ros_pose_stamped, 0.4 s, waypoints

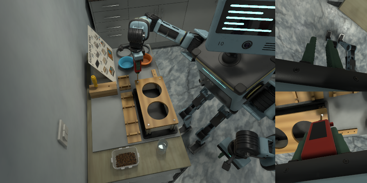R 469 -316 1119, -1 1 -100, -27 -96 -1, 42. L 411 335 1052, 0 0 -100, 0 -100 0, 22. Base. Camera 834 319 1858, -29 -51 -81, -86 52 -2
right_pose: {position: {x: 0.4691, y: -0.3155, z: 1.1189}, orientation: {x: -0.990, y: 0.139, z: 0.005, w: 0.005}}
right_gripper: {position: 0.0418}
left_pose: {position: {x: 0.4109, y: 0.3349, z: 1.0522}, orientation: {x: 1.000, y: 0.002, z: 0.000, w: 0.001}}
left_gripper: {position: 0.0217}
base: {forward: 0.0000, left: 0.0000, turn_left: 0.000}

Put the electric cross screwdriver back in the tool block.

right_pose: {position: {x: 0.5028, y: -0.3370, z: 1.1468}, orientation: {x: -0.989, y: 0.147, z: 0.005, w: 0.005}}
right_gripper: {position: 0.0320}
left_pose: {position: {x: 0.4107, y: 0.3351, z: 1.0519}, orientation: {x: 1.000, y: 0.002, z: 0.000, w: 0.001}}
